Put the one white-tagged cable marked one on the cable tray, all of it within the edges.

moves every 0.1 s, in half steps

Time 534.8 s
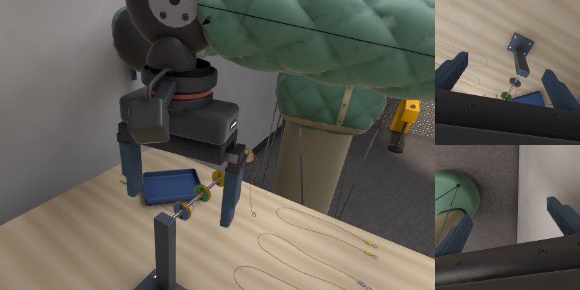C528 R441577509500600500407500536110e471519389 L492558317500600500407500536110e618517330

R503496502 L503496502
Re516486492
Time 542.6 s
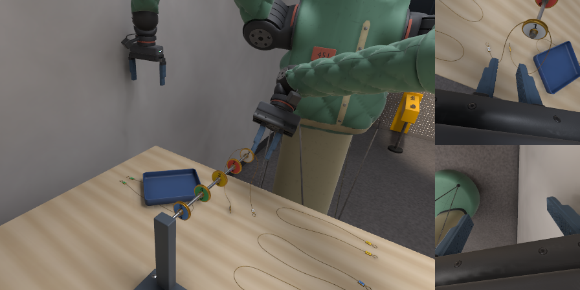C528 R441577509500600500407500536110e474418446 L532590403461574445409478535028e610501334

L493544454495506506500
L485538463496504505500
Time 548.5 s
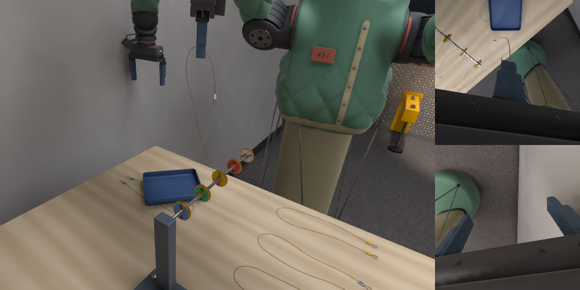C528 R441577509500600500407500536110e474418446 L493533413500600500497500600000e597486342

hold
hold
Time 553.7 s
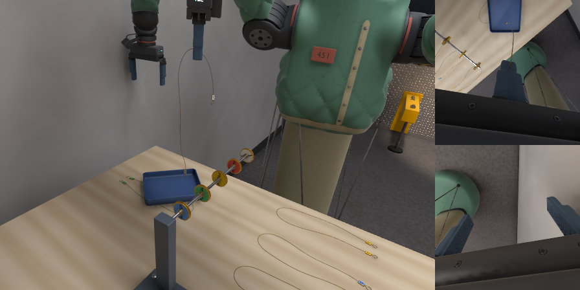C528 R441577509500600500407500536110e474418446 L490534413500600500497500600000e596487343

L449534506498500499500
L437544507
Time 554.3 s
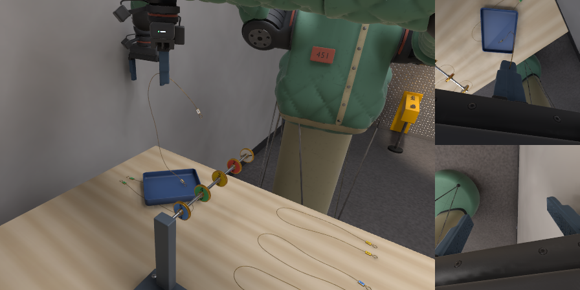C528 R441577509500600500407500536110e474418446 L472550414501600500485500599000e581494350

L482546494502444501500
L493544489499428502500
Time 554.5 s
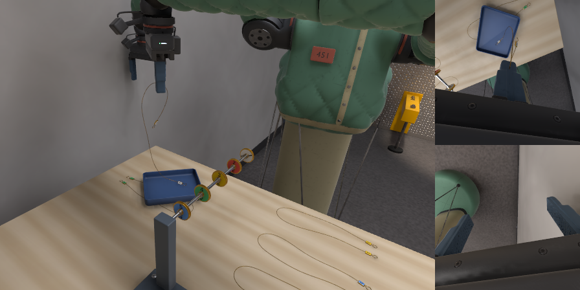C528 R441577509500600500407500536110e474418446 L470555413501600501463500593000e579495351

L502544491499420502500
L509542489499412502500
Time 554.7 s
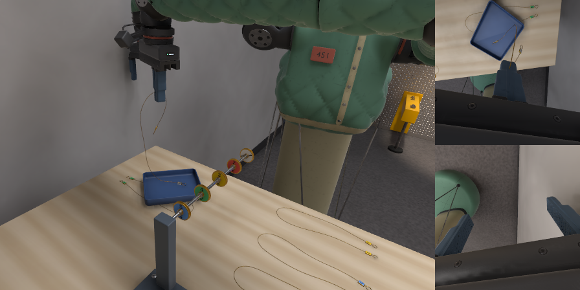C528 R441577509500600500407500536110e474418446 L470561412500600500436500577000e579496350

L513540490500406500500
L513538490500402500500
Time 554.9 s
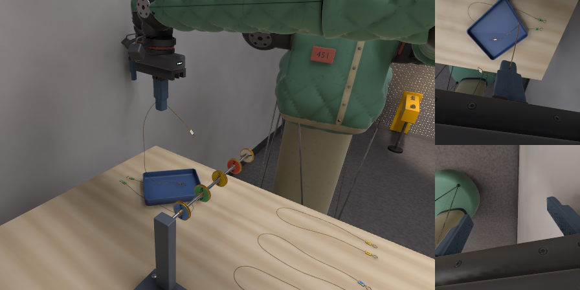C528 R441577509500600500407500536110e474418446 L471565411501600500413500549000e580497350

L512536491500402500500
L511532493500402500500
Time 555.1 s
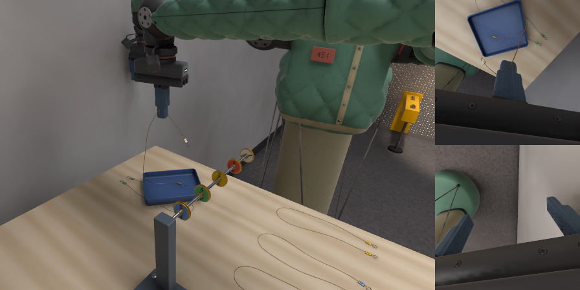C528 R441577509500600500407500536110e474418446 L472569409501600500401500515000e581498349

L509530495500400500500
L507530498499400502500e495500504
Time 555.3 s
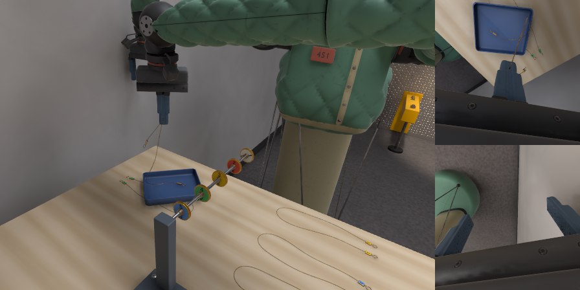C528 R441577509500600500407500536110e474418446 L472573409501600500402501478000e582498349

L506526499499404502500
L509522502500408500500
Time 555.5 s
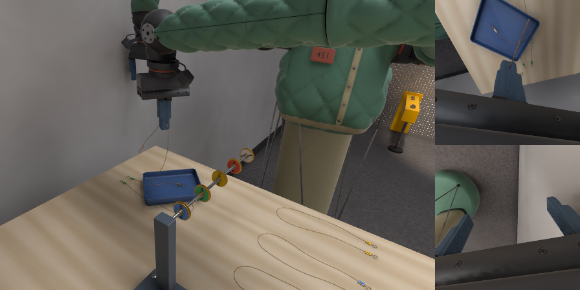C528 R441577509500600500407500536110e474418446 L473576409500600500416500445000e582496349

L510520503500416500500
L510520503500424500500
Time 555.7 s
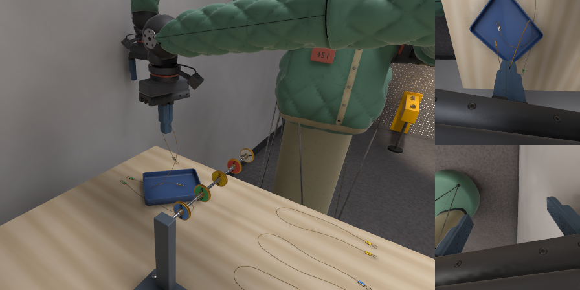C528 R441577509500600500407500536110e474418446 L474579409500600500436500423000e582496349

L511518506500428500500
L514514508499436502500
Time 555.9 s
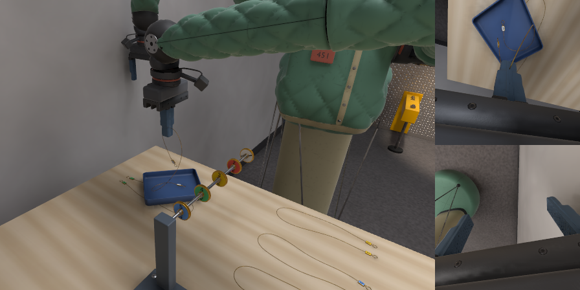C528 R441577508500600500407500536110e474418446 L475581409500600500458500409000e582496349

L518514509499442502500
L521516509500446500500
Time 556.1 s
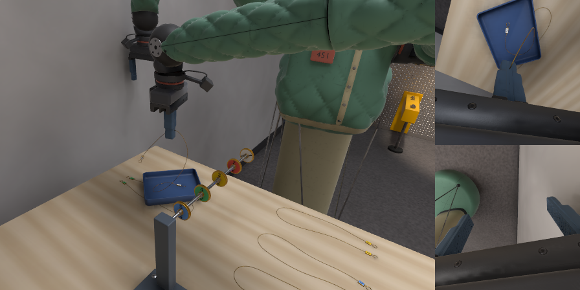C528 R441577509500600500407500536110e474418446 L476583410500600500478500403000e582495349

L523516510500448500500
L524518511500444500500e500498500
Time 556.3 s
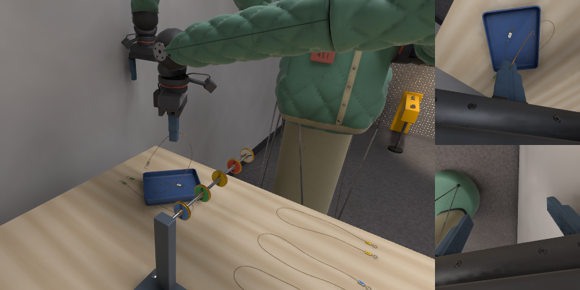C528 R441577509500600500407500536110e474418446 L479585411500600500497500400000e583495349

L527520511500440500500
L530522511500432500500
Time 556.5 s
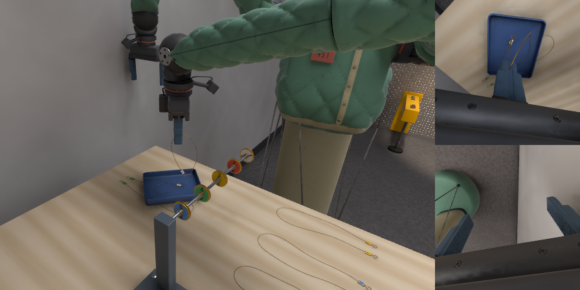C528 R441577509500600500407500536110e474418446 L481587412500600500521500402000e583493349

L530524511500424500500
L528528509500418500500
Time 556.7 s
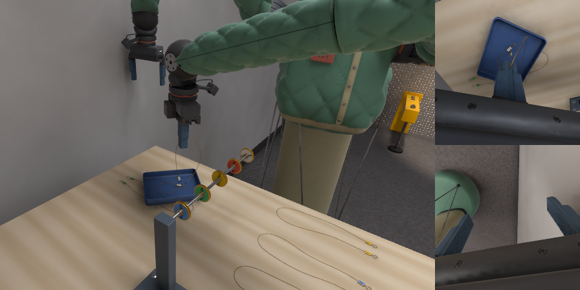C528 R441577509500600500407500536110e474418446 L484590413500600500548500412000e584493348

L525530507500412500500
L522536504500408500500
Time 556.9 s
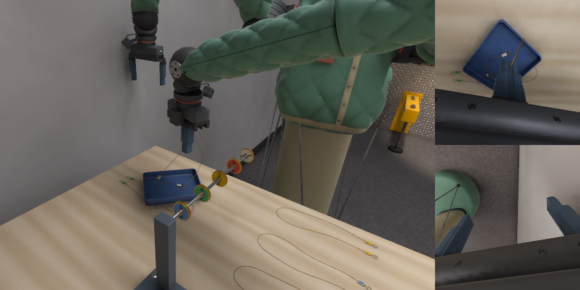C528 R441577509500600500407500536110e474418446 L487594413500600500574500433000e584493348

L512536501500408500500
L501540498500410500500e484512508
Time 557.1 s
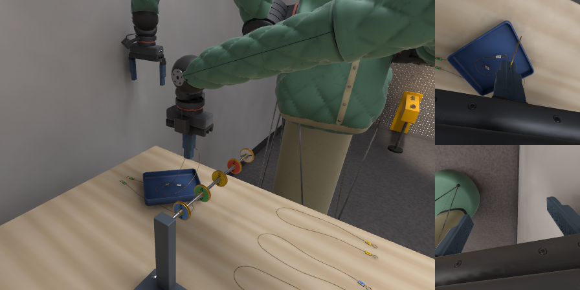C528 R441577509500600500407500536110e474418446 L487599413500600500593500462000e584494348

L491540493500412500500
L480542487500418500500
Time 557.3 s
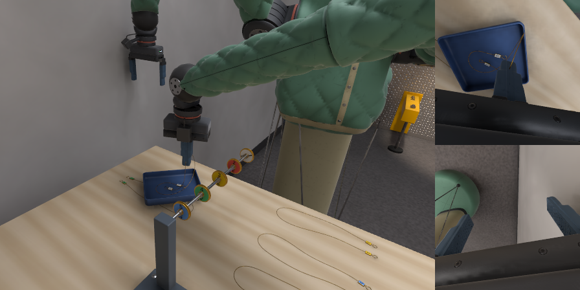C528 R441577509500600500407500536110e474418446 L486604412500600500600500494000e582494349

L469542484500424500500
L459544478499432502500
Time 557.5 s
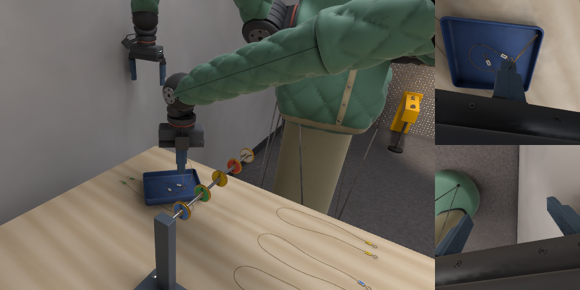C528 R441577509500600500407500536110e474418446 L482609410500600500598500521000e579497351

L453546476499442502500
L453542476500460500500
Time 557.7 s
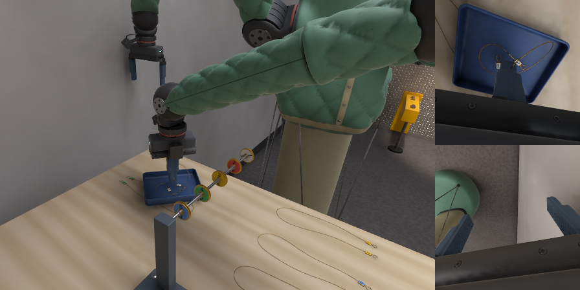C528 R441577509500600500407500536110e474418446 L476614408500600500592500539000e576501352

L459534478500474500500
L469524484499486502500
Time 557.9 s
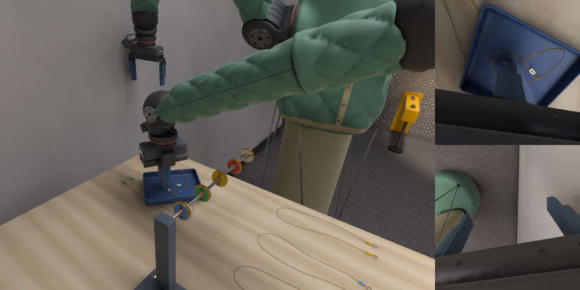C528 R441577509500600500407500536110e474418446 L472618405501600500589499547000e573505354

L482512491499494502500
L494504495
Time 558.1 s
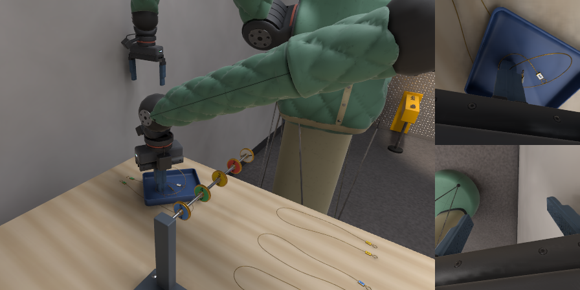C528 R441577509500600500407500536110e474418446 L470619404500600500588500548000e572506355

hold
hold
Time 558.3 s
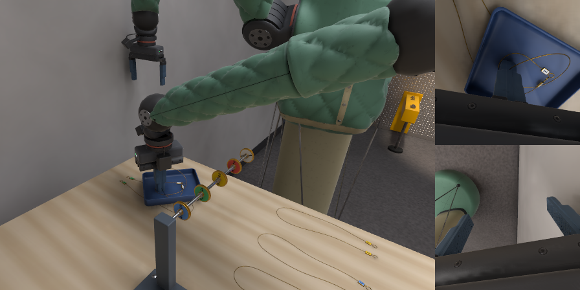C528 R441577509500600500407500536110e474418446 L470619404500600500588500548000e572506355

L502500501
hold
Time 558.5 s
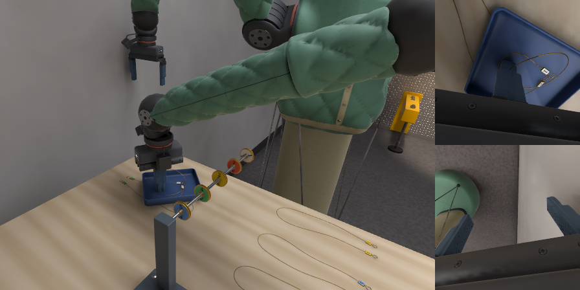C528 R441577509500600500407500536110e474418446 L470619404500600500588500548000e571506355

hold
hold
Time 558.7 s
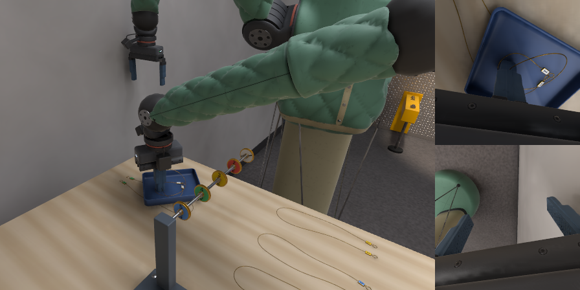C528 R441577509500600500407500536110e474418446 L470619404500600500588500548000e571506355

hold
hold
